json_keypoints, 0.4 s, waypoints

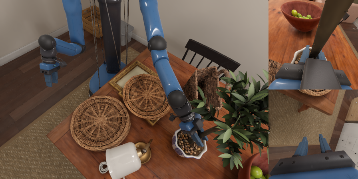R 488 -350 135, 48 -15 -86, 82 -27 50, 40. L 895 373 204, 71 50 -50, 58 -82 0, 28. Camera 986 5 812, -52 14 -84, 12 99 9
{"right": {"points": [430.2, -332.0, 238.7, 463.3, -342.1, 119.9, 512.3, -358.2, 150.0]}, "left": {"points": [810.6, 312.9, 263.7, 909.2, 353.6, 203.8, 881.6, 392.6, 203.9]}}

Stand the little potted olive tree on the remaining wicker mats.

{"right": {"points": [430.3, -332.3, 237.8, 463.3, -342.4, 119.1, 512.3, -358.5, 149.1]}, "left": {"points": [812.6, 309.9, 279.8, 903.4, 361.3, 219.9, 891.9, 377.8, 219.9]}}
